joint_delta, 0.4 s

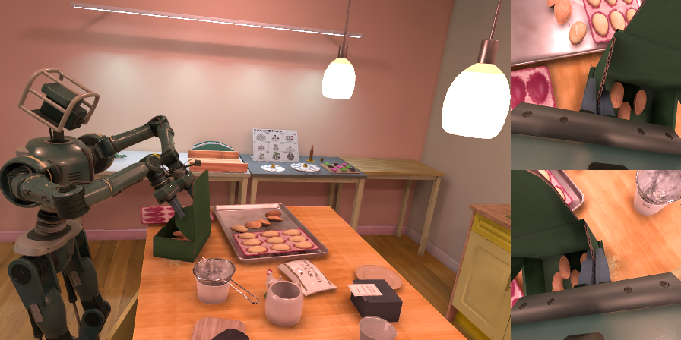R joints 95 35 -81 102 -117 87 67, 565 -126 181, 59 -1 -81, -2 -100 0, 2. L joints 118 25 -115 100 -104 63 80, 567 87 156, 59 0 -81, 0 -100 0, 3. Torso joints 484. Base. Camera 929 -1360 730, -9 96 -28, 99 12 8

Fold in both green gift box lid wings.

R469548431675280480665502 L491500436645212531766502
